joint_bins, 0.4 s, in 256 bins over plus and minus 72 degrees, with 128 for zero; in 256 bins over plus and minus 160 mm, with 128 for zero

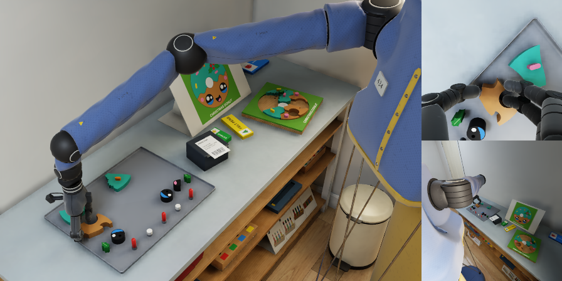R joints 83 13 -116 43 -66 14 -136, 999 -209 31, -1 -1 -100, -18 -98 2, 42, tips 0 -33 158, 15 31 160, -15 32 160. Torso joints 857. Camera 851 949 1276, -18 -76 -63, -98 22 1

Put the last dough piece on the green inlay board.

127 128 128 127 128 128 128 71 128 128 128 128 128 128 128 128 128 128
